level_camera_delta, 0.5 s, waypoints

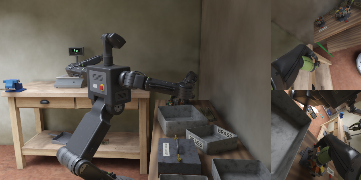R 287 458 1681, 3 97 24, -100 1 8, 15, tips 14 26 124, 15 67 126, 7 44 63, -10 43 56, -22 41 51. L -158 340 2030, 1 100 0, -98 1 -21, 0, tips 15 -36 124, 16 -58 125, 6 -43 75, -10 -40 66, -21 -39 59. Base. Camera 562, 0 21 98, 100 2 0

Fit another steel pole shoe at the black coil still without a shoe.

R499520498500500500485t506541481i508459478m500501500r500500500l500500500 L499500500500500500500t500500500i500499501m499500500r500500501l500500500 B500500500
